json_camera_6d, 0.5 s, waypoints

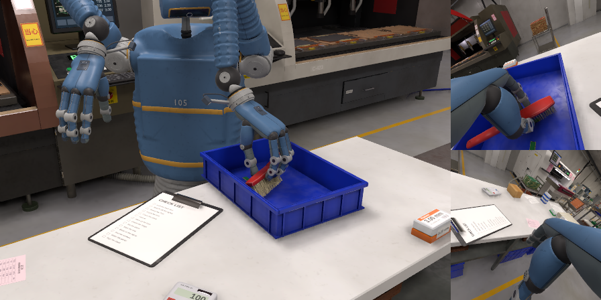R -413 -78 1420, 1 92 39, -18 39 -90, 154, tips 26 -17 196, 37 167 198, 7 168 200, -22 168 194. L 117 65 1411, 2 96 26, -83 -13 55, 32, tips 27 -46 197, 37 -104 199, 7 -104 199, -22 -102 194. Camera 676, -1 -92 -39
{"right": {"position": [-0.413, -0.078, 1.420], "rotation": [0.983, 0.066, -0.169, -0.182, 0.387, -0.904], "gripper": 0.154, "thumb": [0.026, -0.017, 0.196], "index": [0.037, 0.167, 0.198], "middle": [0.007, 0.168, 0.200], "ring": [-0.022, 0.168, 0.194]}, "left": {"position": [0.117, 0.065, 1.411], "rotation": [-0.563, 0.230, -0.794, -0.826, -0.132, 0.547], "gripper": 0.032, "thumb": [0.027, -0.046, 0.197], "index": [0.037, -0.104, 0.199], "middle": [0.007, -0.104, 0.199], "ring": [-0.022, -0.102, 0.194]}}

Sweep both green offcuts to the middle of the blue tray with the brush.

{"right": {"position": [-0.412, -0.078, 1.419], "rotation": [0.983, 0.066, -0.169, -0.182, 0.385, -0.905], "gripper": 0.154, "thumb": [0.026, -0.017, 0.196], "index": [0.037, 0.167, 0.199], "middle": [0.007, 0.168, 0.200], "ring": [-0.022, 0.168, 0.194]}, "left": {"position": [0.096, 0.041, 1.422], "rotation": [-0.593, 0.228, -0.773, -0.788, -0.361, 0.498], "gripper": 0.017, "thumb": [0.023, -0.070, 0.190], "index": [0.037, -0.088, 0.195], "middle": [0.007, -0.096, 0.196], "ring": [-0.021, -0.096, 0.192]}}
